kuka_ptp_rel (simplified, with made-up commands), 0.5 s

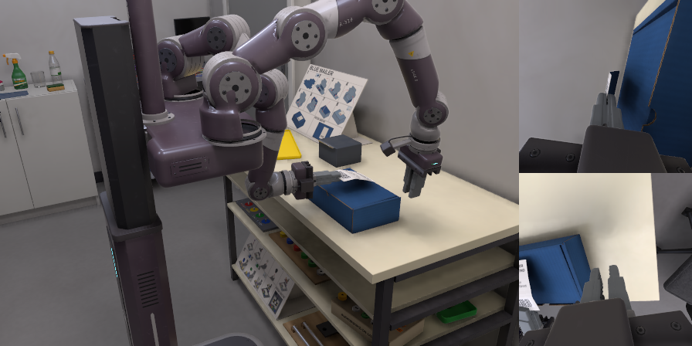R joints 13 58 0 97 27 27 -35, 497 -243 141, 5 20 -98, -4 -98 -21, 12. L joints -51 70 58 67 39 -102 -81, 416 -29 114, 98 -22 0, 0 0 -100, 0. Torso joints 790. Base. Camera -246 -1017 635, 37 84 -39, 91 -41 -4

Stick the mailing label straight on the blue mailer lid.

R: PTP_REL {A1 0.04, A2 -0.02, A3 0.01, A4 0.03, A5 0.06, A6 -0.01, A7 -0.10}
L: PTP_REL {A1 -0.54, A2 0.10, A3 -0.18, A4 -0.24, A5 0.50, A6 0.32, A7 -0.12}
L: GRIP(0.0)
